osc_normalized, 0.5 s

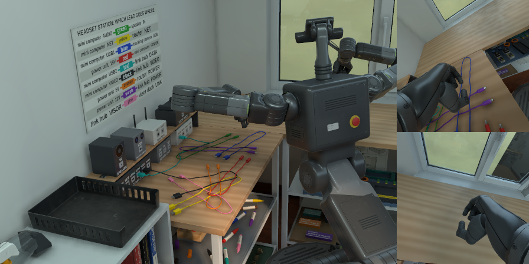R 397 -337 268, 35 21 -91, 52 -86 0, 6, tips 17 32 107, 18 62 108, 7 43 74, -10 40 66, -21 39 60. L 399 140 114, -10 -13 -99, -76 65 0, 7, tips 17 -31 106, 18 -62 108, 6 -44 75, -10 -40 66, -21 -39 60. Base. Camera -1319 1108 907, 85 -36 -38, -41 -91 -6

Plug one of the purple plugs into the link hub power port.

[-0.002, -0.001, 0.001, 0.000, 0.000, 0.000, 0.86, 0.000, 0.000, 0.000, 0.000, 0.000, 0.000, 0.000, 0.000, 0.000, 0.000, 0.000, 0.000, 0.000, 0.000, 0.000, 0.009, -0.033, -0.400, 0.005, 0.006, 0.065, 0.86, 0.000, 0.000, 0.000, 0.000, 0.000, 0.000, 0.000, 0.000, 0.000, 0.000, 0.000, 0.000, 0.000, 0.000, 0.000, 0.000, 0.000, 0.000]
